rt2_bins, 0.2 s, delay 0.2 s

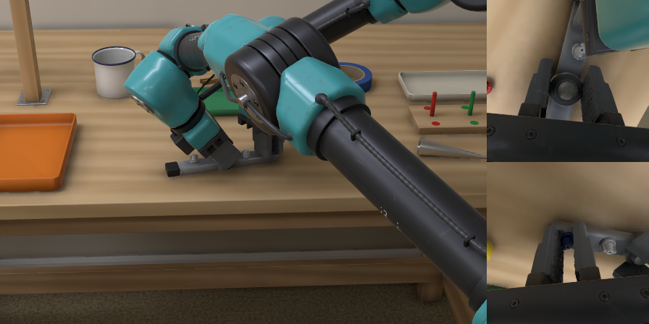R 752 -15 30, -1 -1 -100, 0 100 -1, 14. L 785 54 28, -16 -60 -79, -96 27 -1, 33. Camera -192 767 746, 68 -52 -52, -61 -79 0

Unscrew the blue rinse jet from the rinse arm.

0 128 128 128 128 128 133 175 128 128 128 128 128 128 255
